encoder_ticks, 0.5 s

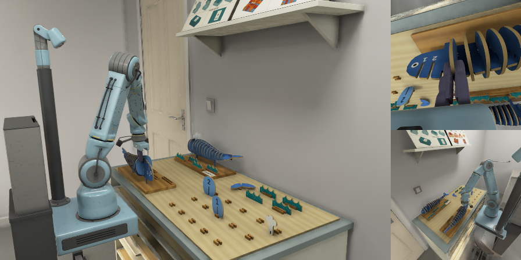R joints 9 17 56 135 -36 43 55, 314 207 948, 1 0 -100, 0 100 0, 4. Torso joints 483. Base. Camera -175 -1197 1362, 48 85 -19, 87 -50 -2
2151,2244,2687,3587,1638,2538,2673,4,483,0,0,2048

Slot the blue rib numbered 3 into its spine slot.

2114,2274,2651,3600,1607,2505,2721,0,482,0,0,2048
